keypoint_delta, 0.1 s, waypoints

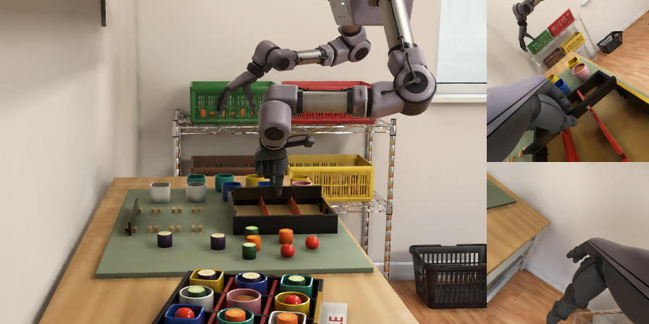R -18 288 2300, 0 100 0, -100 0 -7, 96, tips 15 -12 123, 26 105 124, 5 106 125, -16 106 122, -40 102 103. L 86 398 1633, 1 100 9, 1 9 -100, 2, tips 17 -38 126, 21 -56 125, 5 -54 126, -11 -40 66, -27 -38 60. Base. Camera 478, 0 20 98, 100 0 0

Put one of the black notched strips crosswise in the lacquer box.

R499500500 L498504499505499506505500497t501493498i499505498m500503498r500499500l500500500 B500500500
